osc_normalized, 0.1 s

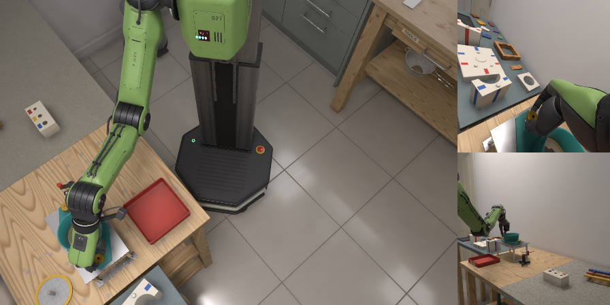R 693 -218 155, 0 0 -100, 99 -17 0, 9, tips 16 30 124, 16 64 125, 6 45 63, -10 43 56. Base. Camera 808 159 1166, -43 -7 -90, -15 99 -1

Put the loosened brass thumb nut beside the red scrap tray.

[-0.010, -0.003, 0.109, 0.000, 0.000, 0.000, 1.00, 0.000, 0.000, 0.000, 0.000, 0.000, 0.000, 0.000, 0.000, 0.000, 0.000, 0.000, 0.000, 0.000, 0.000, 0.000]
